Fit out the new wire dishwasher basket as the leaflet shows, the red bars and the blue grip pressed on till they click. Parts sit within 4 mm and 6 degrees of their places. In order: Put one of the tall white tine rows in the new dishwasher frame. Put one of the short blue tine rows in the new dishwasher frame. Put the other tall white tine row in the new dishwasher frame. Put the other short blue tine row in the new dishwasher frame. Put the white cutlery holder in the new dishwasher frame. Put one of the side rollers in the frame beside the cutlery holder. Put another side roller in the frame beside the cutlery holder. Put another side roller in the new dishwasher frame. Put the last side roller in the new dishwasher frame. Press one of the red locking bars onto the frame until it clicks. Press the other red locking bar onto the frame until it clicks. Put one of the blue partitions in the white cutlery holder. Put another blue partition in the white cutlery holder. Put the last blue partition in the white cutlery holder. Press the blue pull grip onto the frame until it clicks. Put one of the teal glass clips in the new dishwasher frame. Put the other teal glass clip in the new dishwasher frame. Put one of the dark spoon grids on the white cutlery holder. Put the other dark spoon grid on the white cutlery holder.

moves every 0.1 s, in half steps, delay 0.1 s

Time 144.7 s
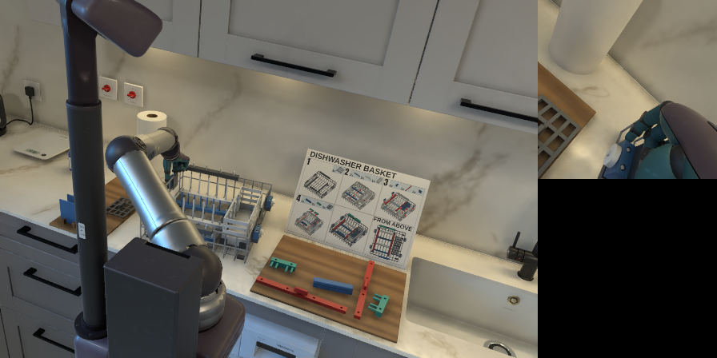C528 R438706614500600502519498598035t516512625i515580626m507544570r490541561l478539555e430631500

R508428493t499500499r500501503
R521398485t499503500r500500502l501500502e508452479
R547396467500502500500t500502500i500497500r500499502l501500502
R581414448t501507500i501492499m500500499r500499500l501500501
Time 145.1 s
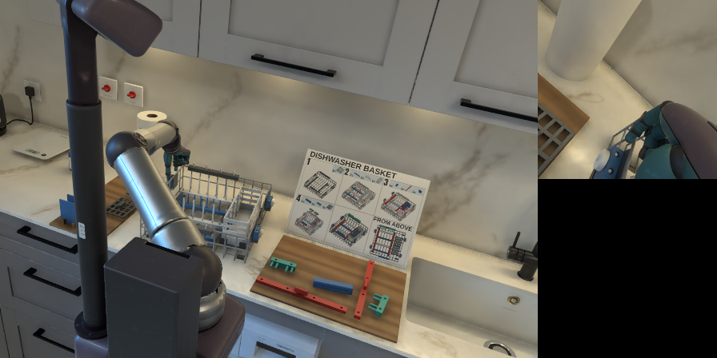C528 R441693613500600502519498598033t515513624i515579626m507544574r490541565l479539558e431623497

R611446427498504499500t501512499i501487498m500500497r500500497l500501498
R632472416t500501500i500502500m500500501r500499501l500500501
R641490410498504499500r500500502e548416461
R645496408500504500500e557422463
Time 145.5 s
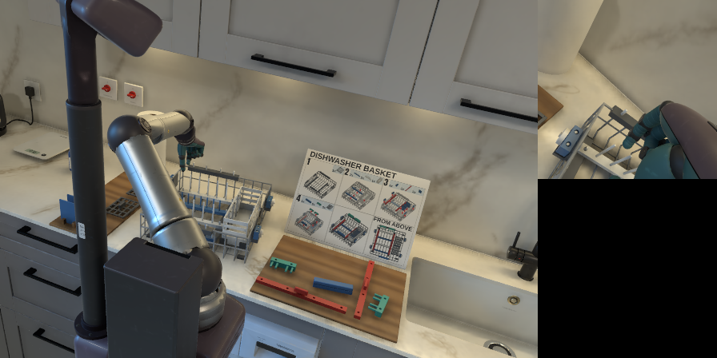C528 R457686603500600502521498598024t515519624i515573625m507544573r490540565l479539558e437608490

R643500407500504500500i500503500r500500501
R643498407500504500500
R643498407498504499500
R643498407497504500500
